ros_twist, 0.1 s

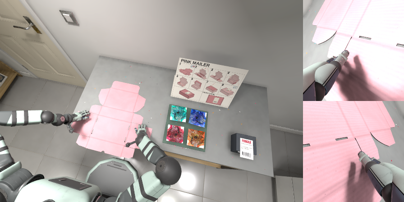R 432 -210 815, -25 -9 -97, 91 32 -26, 24, tips 46 87 62, 22 120 81, 3 128 87, -15 122 82. L 423 224 814, -25 7 -97, -93 27 26, 25, tips 47 -87 63, 22 -121 81, 3 -129 85, -15 -122 82. Base. Camera 290 -316 1819, 38 10 -92, 25 -97 0

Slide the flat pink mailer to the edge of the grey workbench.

right_twist: {linear: {x: -0.003, y: 0.002, z: 0.097}, angular: {x: 0.10, y: -0.06, z: 0.19}}
right_gripper: {position: 0.023}
right_thumb: {thumb_x: 0.000, thumb_y: 0.000, thumb_z: 0.000}
right_index: {index_x: 0.000, index_y: 0.000, index_z: 0.000}
right_middle: {middle_x: 0.000, middle_y: 0.000, middle_z: 0.000}
right_ring: {ring_x: 0.000, ring_y: 0.000, ring_z: 0.000}
left_twist: {linear: {x: 0.031, y: 0.022, z: 0.092}, angular: {x: -0.07, y: -0.11, z: -0.18}}
left_gripper: {position: 0.023}
left_thumb: {thumb_x: 0.000, thumb_y: 0.000, thumb_z: 0.000}
left_index: {index_x: 0.000, index_y: 0.000, index_z: 0.000}
left_middle: {middle_x: 0.010, middle_y: 0.011, middle_z: 0.009}
left_ring: {ring_x: 0.000, ring_y: 0.000, ring_z: 0.000}
cmd_vel: {linear: {x: 0.000, y: 0.000}, angular: {z: 0.00}}
